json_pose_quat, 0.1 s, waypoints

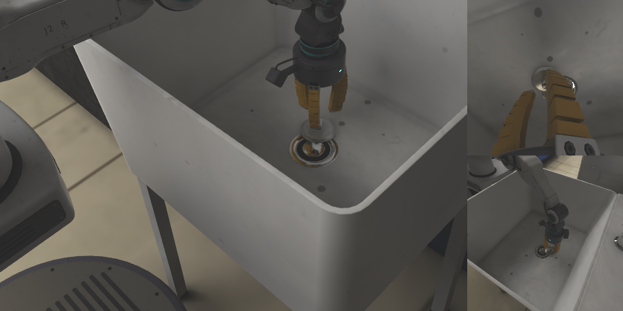R 618 -124 597, 2 0 -100, 0 -100 0, 39. Camera 14 -629 1344, 42 53 -73, 72 -69 -9
{"arm": {"position": [0.618, -0.124, 0.597], "rotation": [0.002, 1.000, -0.001, 0.008], "gripper": 0.039}}

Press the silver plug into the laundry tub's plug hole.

{"arm": {"position": [0.619, -0.124, 0.588], "rotation": [0.000, 1.000, 0.000, 0.000], "gripper": 0.038}}
